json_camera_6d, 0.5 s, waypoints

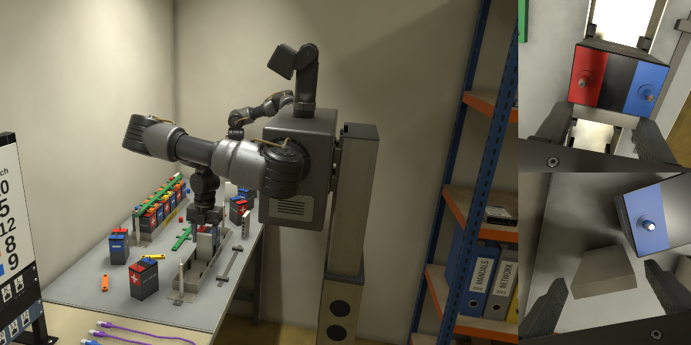R -117 23 1923, -4 94 34, 35 33 -87, 84. L -182 225 1330, -5 94 34, 98 12 -17, 56. Base. Camera 749, 5 -94 -33
{"right": {"position": [-0.117, 0.023, 1.923], "rotation": [0.934, -0.083, 0.348, 0.355, 0.334, -0.873], "gripper": 0.084}, "left": {"position": [-0.182, 0.225, 1.330], "rotation": [0.203, -0.319, 0.926, 0.978, 0.116, -0.175], "gripper": 0.056}, "base": [0.000, 0.000, 0.000]}

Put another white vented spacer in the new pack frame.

{"right": {"position": [-0.116, 0.024, 1.923], "rotation": [0.932, -0.075, 0.355, 0.359, 0.328, -0.874], "gripper": 0.052}, "left": {"position": [-0.183, 0.231, 1.332], "rotation": [0.204, -0.319, 0.926, 0.978, 0.116, -0.175], "gripper": 0.068}, "base": [0.000, 0.000, 0.000]}
